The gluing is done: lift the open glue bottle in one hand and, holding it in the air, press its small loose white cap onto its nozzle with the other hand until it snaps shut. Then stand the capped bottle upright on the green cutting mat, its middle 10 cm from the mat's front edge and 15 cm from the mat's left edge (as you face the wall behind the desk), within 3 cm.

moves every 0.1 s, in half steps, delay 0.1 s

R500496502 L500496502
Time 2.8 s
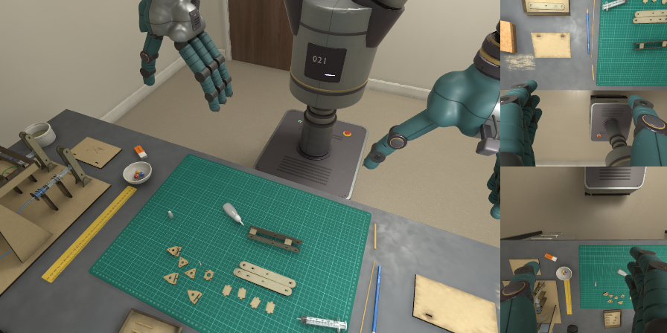C547 R452607427500600501591500459202t500381732i537616735m500616735r463616735e463464524 L591612350500600501408500540202t500620732i537383734m500383734r463383734e629470439

Li500497499r500497499
Li500483493r500483493
Li500472487r500472487
Li500463478r500463478
hold
Li500480485r500480485
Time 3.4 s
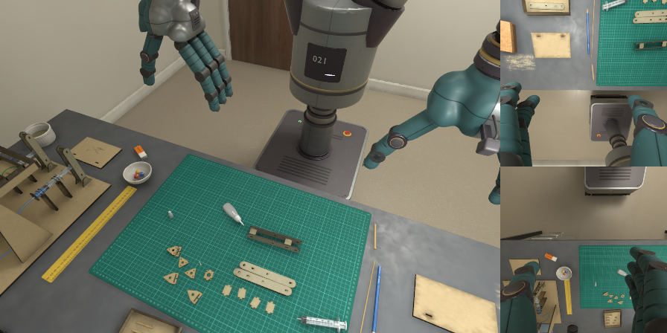C547 R451607427500600501591500459202t500381732i537616735m500616735r463616735e463464524 L591612350500600501408500540202t500620732i537350718m500383734r463350718e629470439

hold
hold
Li500499499r500499499
Ri500504499r500504499
Ri500517493r500517493
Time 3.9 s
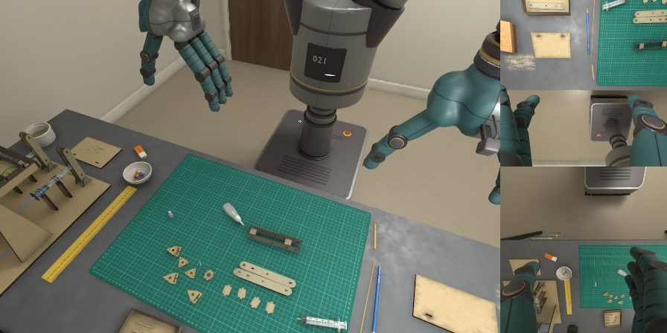C547 R451607427500600501591500459202t500381732i537616735m500616735r463616735e463464524 L591612350500600501408500540202t500619732i537336707m500383734r463336707e629470439

Ri500528487r500528487 Li500498498r500498498
Ri500537478r500537478
Ri500527482r500527482
Ri500519485r500519485
Ri500510491r500510491
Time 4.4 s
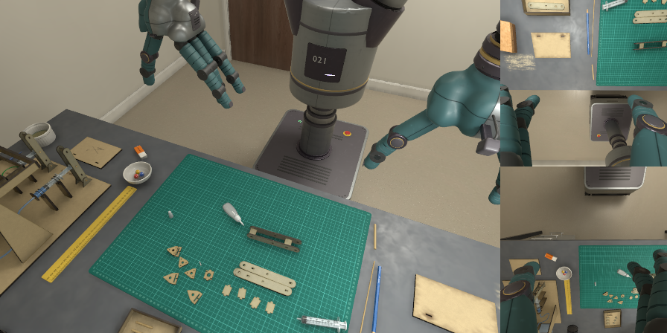C547 R452607427500600501591500459202t500381732i537656713m500616735r463656713e463464524 L591612350500600501408500540202t500619732i537338709m500383734r463338709e629470439

Ri500506495r500506495
Rt500501500 Li500498498m500501500r500498498
R498498498500504500500t500506500m500494500 L492498503500504500500t500494500m500506500
R495500493500512500500t500512500m500489500 L479502506500512500500t500488500m500512500
R487504482498528500500t500511500m500489500 L449508511500528500500t500489500m500512500
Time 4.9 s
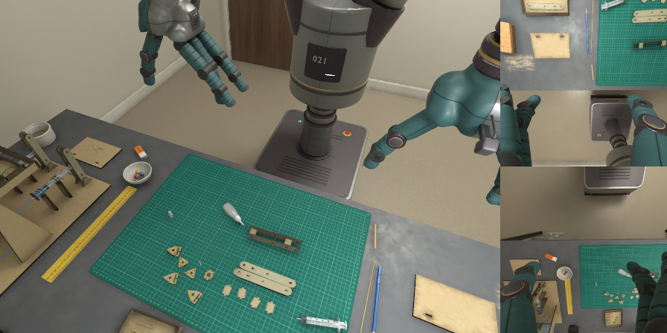C547 R451607427500600501590500457200t500384732i537664706m500613735r463664706e463464523 L590612350500600501409500542200t500616732i537339710m500387735r463339710e629470439

R479510469498546502500t500510499m500489499 L419514516498544500500t500491500m500511500
R473512460498556502500t500507499m500489499 L398518521498554500500t500493500m500511500
R472512456498560500500t500506500m500489500 L394520522498556500500t500494500m500511500
R472510456496558501500t500506500m500488500 L394522522500554500500t500494499m500511499
R471510458496558503500t500507500m500487500 L396522522500554500500t500493499m500511500
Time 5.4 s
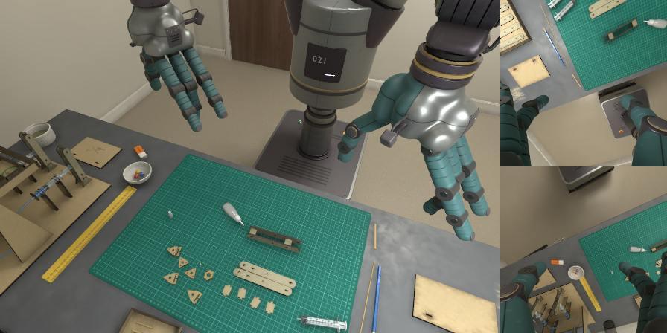C547 R445611417500600500563500422168t500398732i537664706m500594734r463664706e464468515 L568617353500600500434500575168t500602733i537339710m500406735r463339710e621474436

R473510458496558503500t500508500m500488500 L398524521500554500500t500492499m500512500e454544477
R473510458496558503500t500508500m500488500 L398524519498556502500t500492500m500513501e456546477
R474510456494556503500t500508500m500487500 L398524521498554502500t500491500m500512500e454548477
R472510456494556503500t500509500m500488500 L398524519498554502500t500491500m500512500
R472510456494558503500t500510500m500488500 L398526521498554502500t500491500m500511500
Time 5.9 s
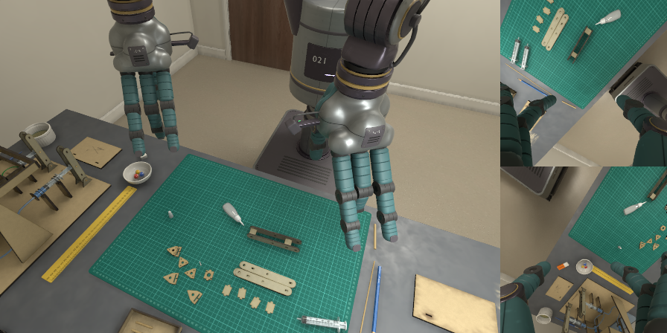C547 R438614406498600499514499401137t500409732i537664706m500574734r463664706e467475504 L541624358500600500479500598138t500591732i537339710m500425735r463339710e609483431

R470510456494558503500t500510499m500488500 L400528521498554502500t500490500m500512500
R475512458494556501500t500510499m500488500 L400530521498554502500t500490500m500512500
R475512458494556501500t500510500m500488500 L400530519498554502500t500489500m500512500
R473510458494556501500t500511500m500488500 L400534519498554502500t500489500m500512500
R474510456494558501500t500511500m500488500 L404538518496554503500t500490500m500512500
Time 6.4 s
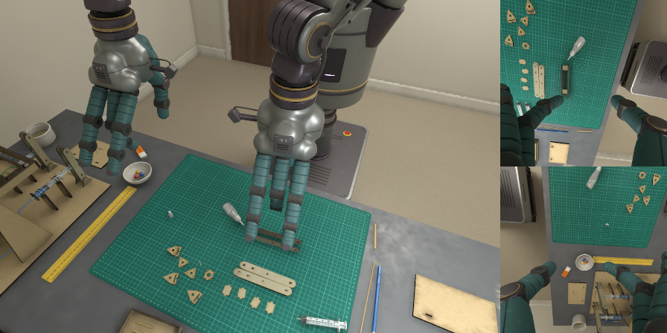C547 R430618394497600498461497408106t500423732i537664706m500557734r463664706e470484494 L515632362500600501529499596107t500577732i537339710m500442735r463339710e594496428

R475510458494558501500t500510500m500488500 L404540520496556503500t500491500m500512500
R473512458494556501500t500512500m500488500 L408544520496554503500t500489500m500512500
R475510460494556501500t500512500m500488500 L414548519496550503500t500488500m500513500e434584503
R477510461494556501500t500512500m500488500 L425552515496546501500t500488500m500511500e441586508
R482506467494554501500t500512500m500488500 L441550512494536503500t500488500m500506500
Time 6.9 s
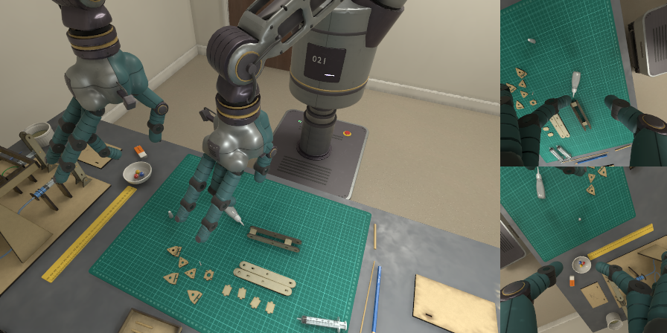C547 R423622383497600497420495441071t500439732i537664706m500539735r463664706e472497483 L491644367500600501571500570073t500562732i537339710m500461735r463339710e577514428

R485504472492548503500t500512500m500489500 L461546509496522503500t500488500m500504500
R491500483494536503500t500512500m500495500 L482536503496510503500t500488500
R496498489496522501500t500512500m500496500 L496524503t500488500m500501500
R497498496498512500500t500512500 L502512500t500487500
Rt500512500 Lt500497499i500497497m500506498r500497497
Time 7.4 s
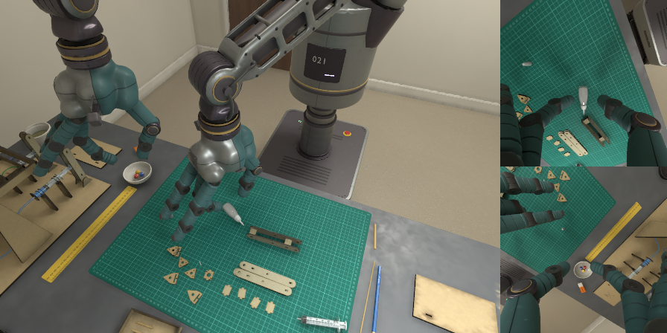C547 R419623377495600495404494472043t500456732i537664706m500527735r463664706e474506478 L483655368500600500581501558051t500545732i537339710m500466735r463339710e568527429

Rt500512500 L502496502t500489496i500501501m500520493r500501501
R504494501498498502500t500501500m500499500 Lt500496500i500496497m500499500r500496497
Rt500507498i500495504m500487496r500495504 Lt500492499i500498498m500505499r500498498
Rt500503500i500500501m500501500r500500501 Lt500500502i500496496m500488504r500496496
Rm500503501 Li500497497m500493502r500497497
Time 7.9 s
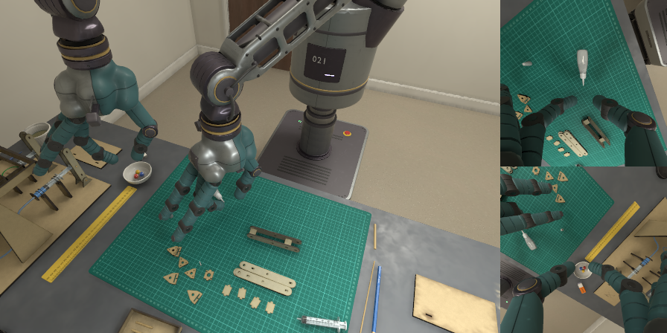C547 R419624377494600495404493472025t500467731i537662708m500520733r463662708e474505478 L483655368499600499581502559033t500535731i537339710m500474733r463339710e568526429

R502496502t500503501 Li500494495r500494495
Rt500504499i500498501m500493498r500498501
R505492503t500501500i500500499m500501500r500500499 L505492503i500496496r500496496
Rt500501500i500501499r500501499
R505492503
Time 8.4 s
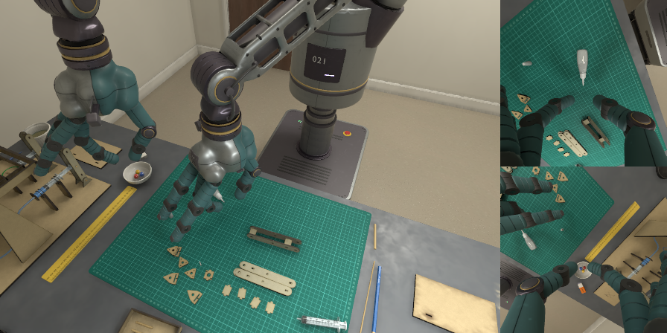C547 R419623377494600495404493472023t500471731i537662707m500522734r463662707e474505478 L483655368499600499581502559042t500537732i537336706m500467735r463336706e569526429

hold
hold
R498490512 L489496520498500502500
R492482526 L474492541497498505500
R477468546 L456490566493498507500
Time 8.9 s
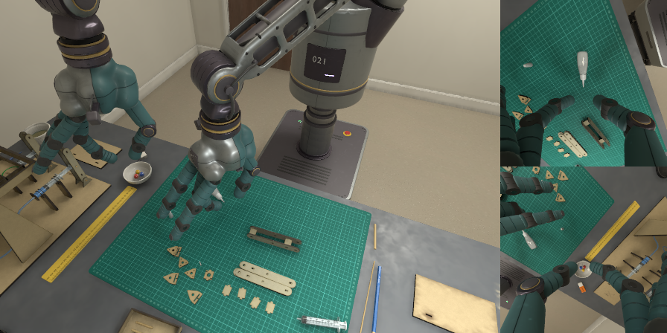C547 R419623378494600495404493472026t500471732i537664706m500526734r463664706e474504478 L481655370498600499581502559042t500537732i537335706m500467735r463335706e569525429

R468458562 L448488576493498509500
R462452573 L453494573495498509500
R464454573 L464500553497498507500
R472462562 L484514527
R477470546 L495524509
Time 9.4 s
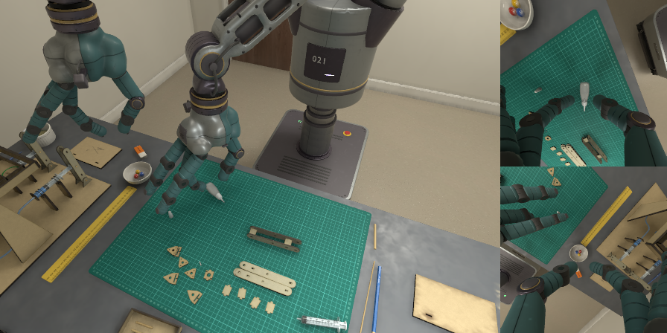C547 R410613394494600494404492472026t500471732i537664706m500526734r463664706e470489490 L470655386492599493579510561042t500537732i537335706m500466735r463335706e566515434

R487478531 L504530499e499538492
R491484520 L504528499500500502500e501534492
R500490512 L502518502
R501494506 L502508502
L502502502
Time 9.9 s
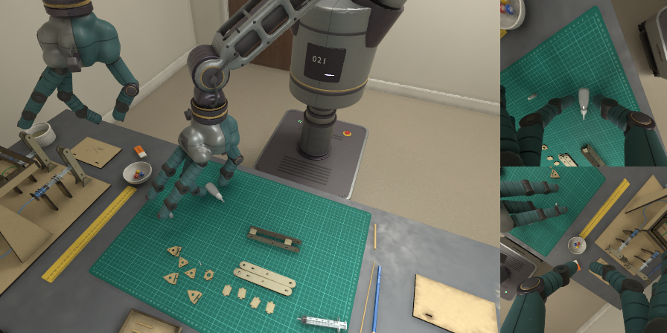C547 R407610400494600494404493472026t500471732i537664706m500526734r463664706e468484495 L469662386492599494579510561042t500537732i537335706m500466735r463335706e565520433

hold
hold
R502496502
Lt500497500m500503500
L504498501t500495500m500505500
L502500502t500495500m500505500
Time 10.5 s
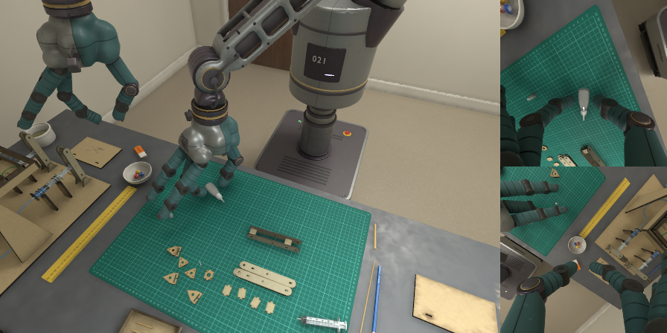C547 R407610400494600495404493472026t500471732i537664706m500526734r463664706e468484495 L469662386492599494579511561040t500535732i537335706m500468735r463335706e565520433

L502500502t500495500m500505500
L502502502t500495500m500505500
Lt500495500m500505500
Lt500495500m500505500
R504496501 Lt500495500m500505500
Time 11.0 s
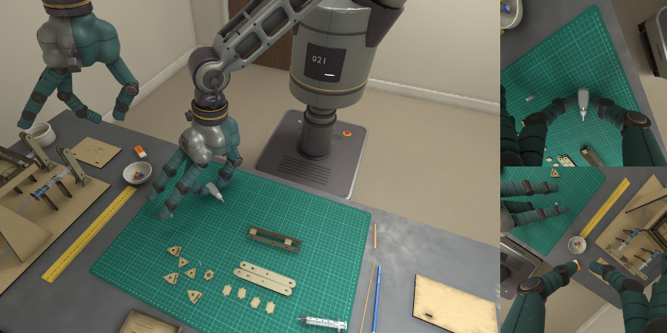C547 R407610400494600495404493472026t500471732i537664706m500526734r463664706e468484495 L470662386492599494579510561025t500529732i537335706m500475735r463335706e564520433

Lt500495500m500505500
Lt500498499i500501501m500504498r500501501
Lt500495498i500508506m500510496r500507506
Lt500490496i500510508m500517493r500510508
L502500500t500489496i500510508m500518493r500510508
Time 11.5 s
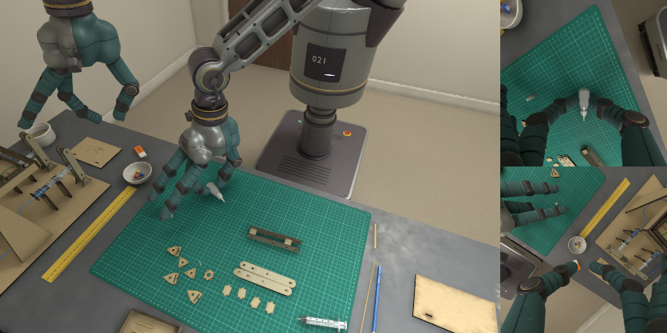C547 R407610400494600495404493472026t500471732i537664706m500526734r463664706e468484495 L470663386492599494579510561020t500526732i537340710m500478734r463339709e564520433

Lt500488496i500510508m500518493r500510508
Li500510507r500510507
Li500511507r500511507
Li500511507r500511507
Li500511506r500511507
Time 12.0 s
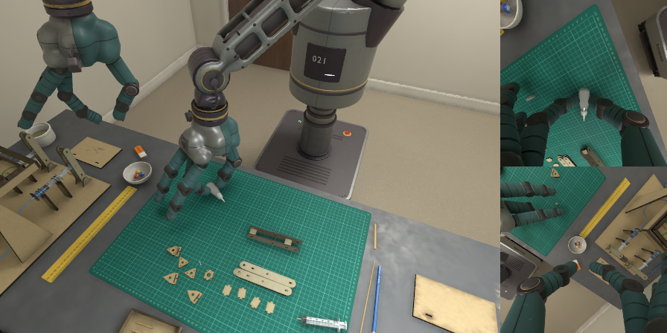C547 R407610400494600495404493472026t500471732i537664706m500526734r463664706e468484495 L470663386492599494579510561018t500526731i537356721m500479734r463355721e564521433

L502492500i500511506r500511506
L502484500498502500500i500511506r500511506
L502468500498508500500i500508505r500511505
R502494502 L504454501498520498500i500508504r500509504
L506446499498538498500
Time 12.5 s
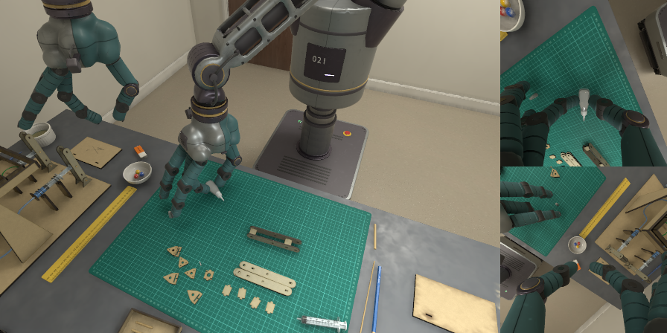C547 R407610400494600495404493472026t500471732i537664706m500526734r463664706e468484495 L469659385492599493581511558018t500525731i537371730m500479734r463372730e565519433

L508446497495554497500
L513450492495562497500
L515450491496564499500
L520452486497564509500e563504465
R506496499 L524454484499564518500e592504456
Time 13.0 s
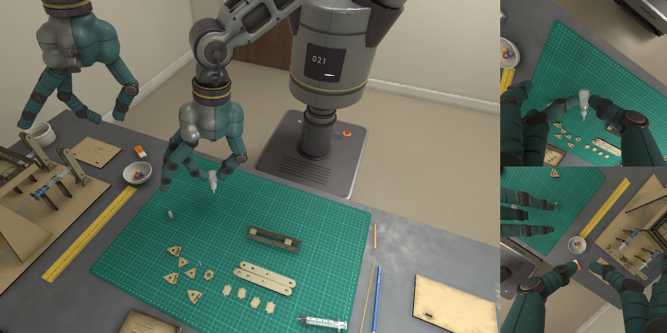C547 R407610400494600495404493472026t500471732i537664706m500526734r463664706e468484495 L471647384489599494599511510018t500525731i537375732m500479734r463376732e572512431

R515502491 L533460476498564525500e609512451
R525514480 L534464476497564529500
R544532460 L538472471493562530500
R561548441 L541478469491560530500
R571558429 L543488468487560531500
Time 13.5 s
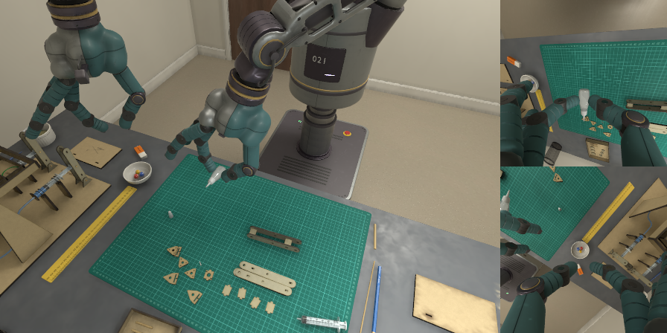C547 R413615394495600495404494472026t500471732i537664706m500526734r463664706e470487491 L478637378466594500583530453018t500525731i537375732m500479734r463376732e599512420

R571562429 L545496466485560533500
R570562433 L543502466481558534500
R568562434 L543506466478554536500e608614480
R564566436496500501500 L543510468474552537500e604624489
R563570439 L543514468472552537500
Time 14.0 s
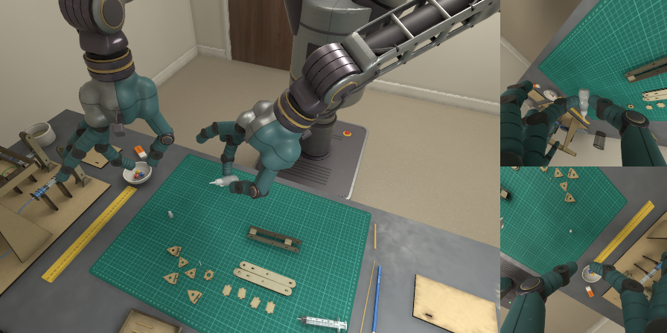C547 R430631376494600496404494472026t500471732i537664706m500526734r463664706e478502477 L488637370444583509536534413018t500525731i537375732m500479734r463376732e628530413

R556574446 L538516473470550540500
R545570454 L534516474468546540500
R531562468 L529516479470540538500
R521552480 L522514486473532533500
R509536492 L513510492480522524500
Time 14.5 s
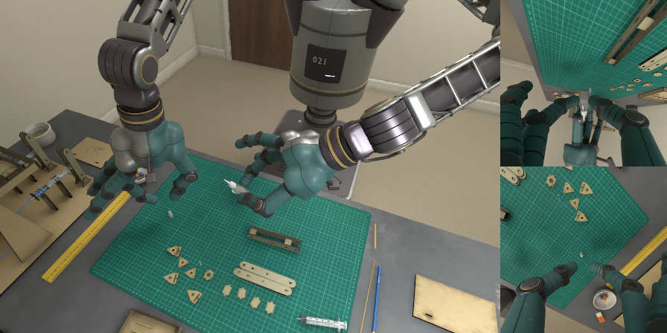C547 R442650364494600496404493473026t500471732i537664706m500526734r463664706e485522467 L496639363426566516488510401018t500525731i537375732m500479734r463376732e647560415

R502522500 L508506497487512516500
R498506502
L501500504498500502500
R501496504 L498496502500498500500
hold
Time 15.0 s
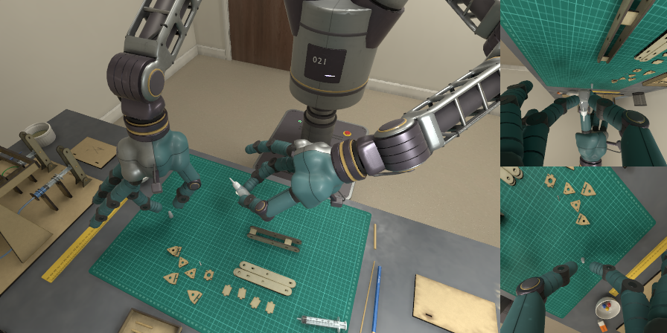C547 R443654363494600495404493472026t500471732i537664706m500526734r463664706e486526466 L498641362422560517479500402018t500525731i537375732m500479734r463376732e651571418

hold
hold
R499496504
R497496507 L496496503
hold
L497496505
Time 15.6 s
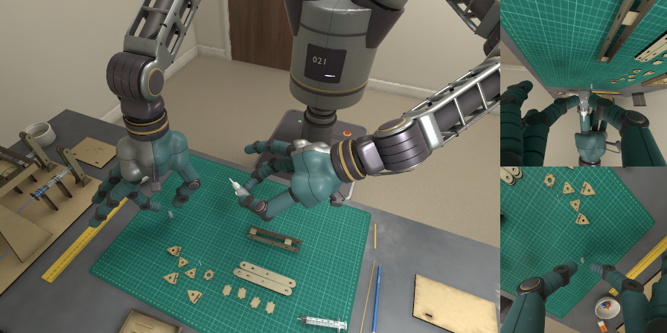C547 R442654363494600495404493473026t500471732i537664706m500526734r463664706e485526466 L497641362422560517479500402018t500525731i537375732m500479734r463376732e651571418

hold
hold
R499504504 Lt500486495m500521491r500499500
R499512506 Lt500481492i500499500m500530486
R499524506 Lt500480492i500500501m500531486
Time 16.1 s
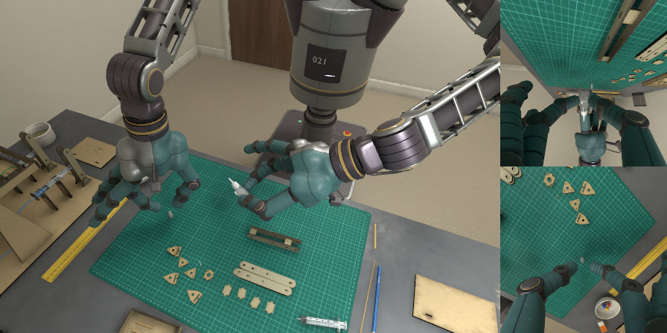C547 R442655363494600495404493472026t500471732i537664706m500526734r463664706e485526466 L497641362422560516479500402018t500525731i537375732m500479734r463375732e650571418

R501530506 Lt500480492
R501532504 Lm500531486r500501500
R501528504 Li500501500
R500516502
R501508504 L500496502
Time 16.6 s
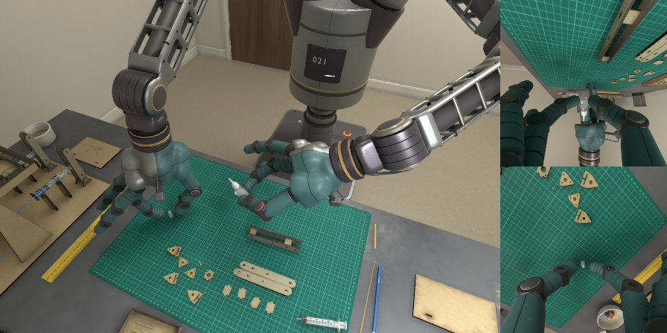C547 R442663364494600495404493472026t500471732i537664706m500526734r463664706e485531465 L497641362422560516480500402017t500525731i537375732m500479734r463376732e650571418

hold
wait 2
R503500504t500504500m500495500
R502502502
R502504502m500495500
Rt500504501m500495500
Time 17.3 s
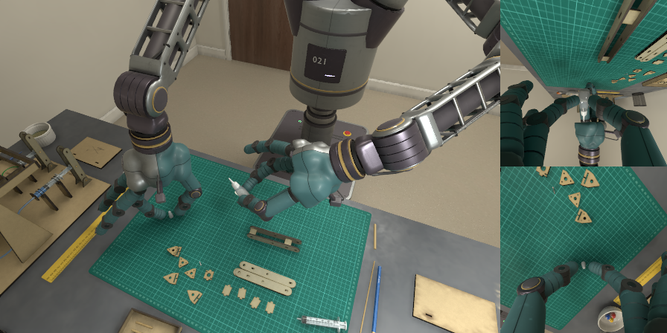C547 R442664364495600495404493472021t500474731i537664706m500523734r463664706e485533465 L497641362422560516479500402017t500525731i537375732m500479734r463376732e650571418

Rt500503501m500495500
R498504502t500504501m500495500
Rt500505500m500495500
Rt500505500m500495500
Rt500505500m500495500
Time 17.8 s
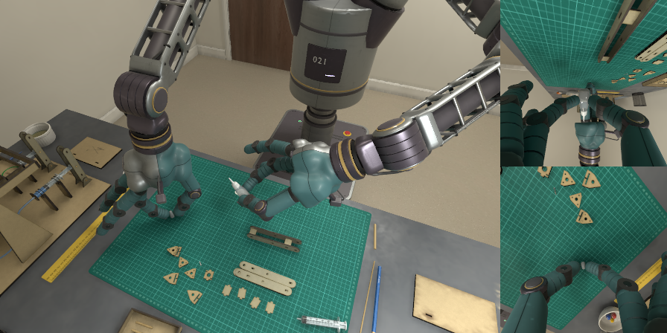C547 R443664364495600495404494472009t500478732i537664706m500516735r463664706e485533465 L497641362422560516479500402017t500525731i537375732m500479734r463376732e650571418

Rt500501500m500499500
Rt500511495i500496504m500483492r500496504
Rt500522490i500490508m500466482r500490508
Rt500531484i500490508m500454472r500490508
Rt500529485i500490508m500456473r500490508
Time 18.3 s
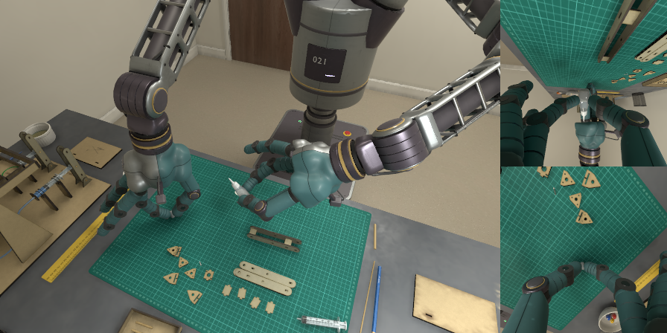C547 R443664364495600495404494472001t500482731i537661710m500511734r463661710e485534465 L497641362422560516479500402017t500525731i537375732m500479734r463376732e650571418

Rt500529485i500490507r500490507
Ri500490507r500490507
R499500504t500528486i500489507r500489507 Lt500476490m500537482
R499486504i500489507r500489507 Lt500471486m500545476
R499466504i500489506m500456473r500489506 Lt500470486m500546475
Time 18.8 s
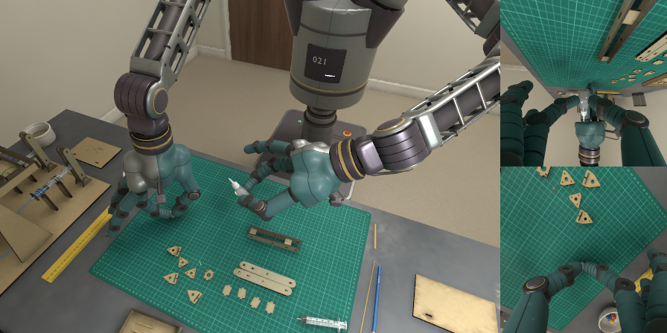C547 R443664364495600495404494473000t500483730i537644721m500511733r463644721e485533465 L497641362422560516479500402017t500525731i537375732m500479734r463376732e650571418

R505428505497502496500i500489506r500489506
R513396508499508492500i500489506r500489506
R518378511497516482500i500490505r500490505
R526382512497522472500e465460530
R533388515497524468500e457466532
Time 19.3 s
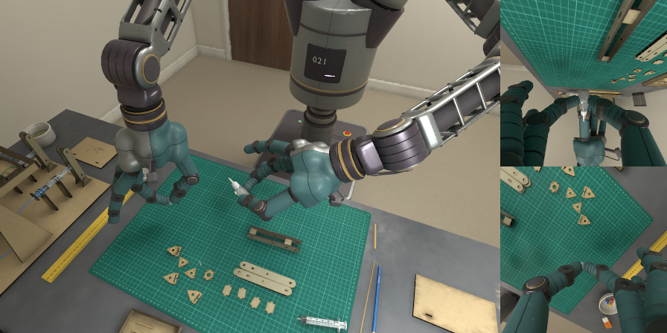C547 R445647364499600493402498478000t500483730i537628731m500511733r463628731e484517468 L497641362422560517479500402017t500524731i537375732m500479734r463376732e650571418

R539392516498526466500e463472531
R556400517500526464500e474476527
R564408518500524464500e476476524
R571428514502522463500
R573450512502522465500
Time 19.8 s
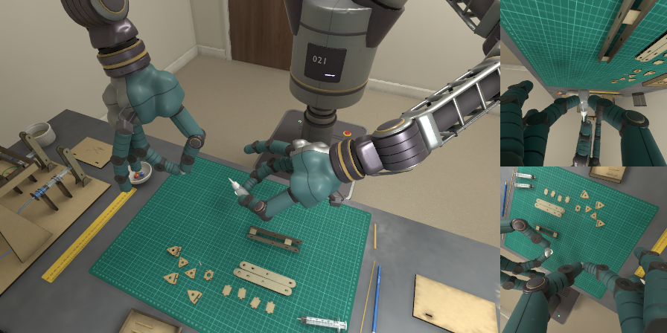C547 R458621367524596487403524500000t500483730i537624732m500511733r463624732e476501479 L497641362422560517479500402017t500524731i537375732m500479734r463376732e650571418

R568480509505520467500
R562504506505518471500
R547518502504512477500
R534522498501508484500
R518518501
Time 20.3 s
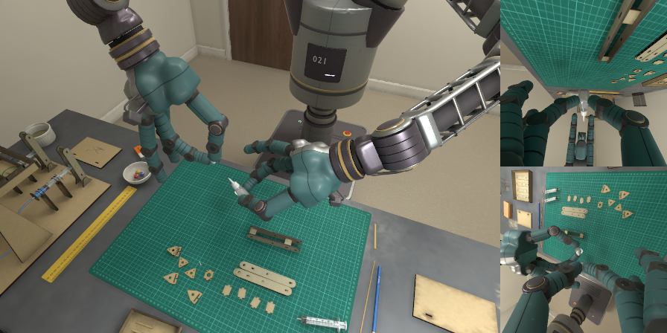C547 R474617369544589484413546517000t500483730i537624732m500511733r463624732e472500482 L497641362422560516479500402017t500524731i537375732m500479734r463376732e650571418

R511512502
R506502501
hold
hold
hold
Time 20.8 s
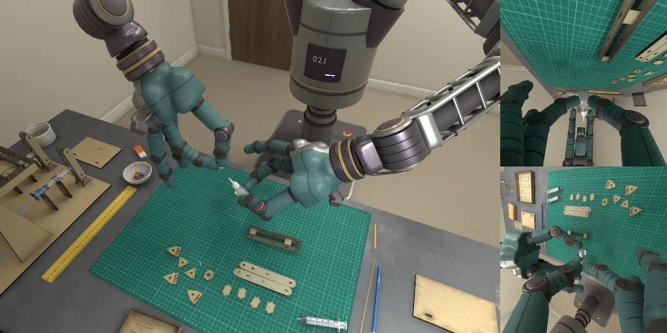C547 R477620368547587484415549518000t500483730i537624732m500511733r463624732e471502481 L497641362422560516479500402017t500524731i537375732m500479734r463376732e650571418

hold
hold
hold
R502496502 L502496502
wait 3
R500502498
R501508492
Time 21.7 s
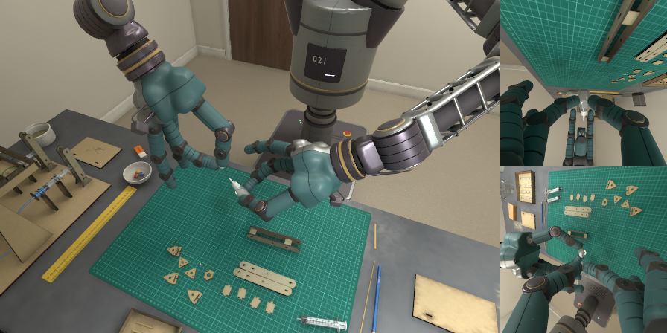C547 R477620368547587484415549518000t500483730i537624732m500511733r463624732e471502481 L497641362422560516479500402017t500524731i537375732m500479734r463376732e650571418

R509518490
R517526495
R518524499
R512514500
R509508503
